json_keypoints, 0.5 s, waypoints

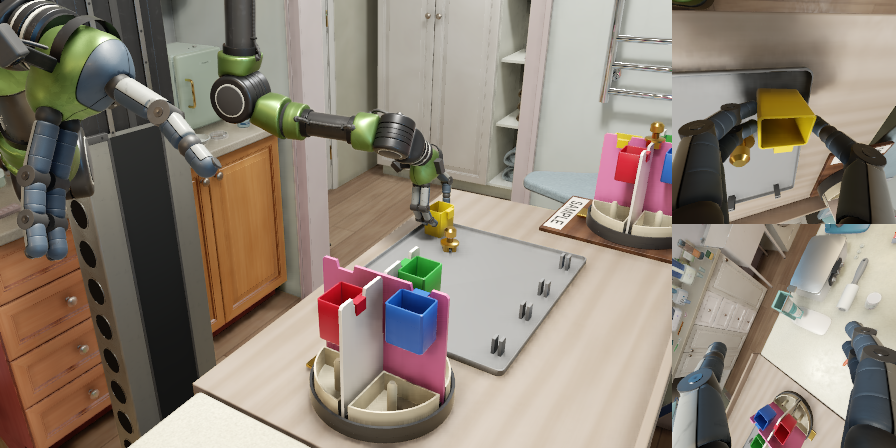R 631 -431 443, 65 -21 -73, -68 -59 -44, 126, tips 0 -75 146, 12 74 147, -12 74 147. L 387 439 59, 14 25 -96, -1 97 25, 53, tips 0 35 145, 12 -35 146, -12 -35 146. Base. Camera 1049 -656 629, -60 68 -43, 76 65 -3
{"right": {"points": [552.6, -405.3, 530.5, 680.6, -387.7, 475.4, 581.5, -474.0, 411.5], "thumb": [0.0, -74.9, 145.6], "index": [11.5, 73.6, 146.7], "middle": [-11.5, 73.6, 146.7]}, "left": {"points": [370.1, 409.2, 173.8, 387.2, 474.4, 68.0, 387.7, 403.7, 49.7], "thumb": [0.0, 34.9, 144.9], "index": [11.5, -35.3, 146.5], "middle": [-11.5, -35.1, 146.5]}, "base": [0.0, 0.0, 0.000]}

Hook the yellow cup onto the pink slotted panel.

{"right": {"points": [552.9, -406.2, 530.8, 680.7, -388.3, 475.4, 581.4, -474.3, 411.3]}, "left": {"points": [389.6, 340.7, 249.5, 412.3, 401.8, 144.6, 404.2, 346.5, 127.0], "thumb": [0.0, 20.4, 142.3], "index": [11.5, -23.0, 144.6], "middle": [-11.5, -22.9, 144.6]}, "base": [0.1, 0.0, 0.000]}
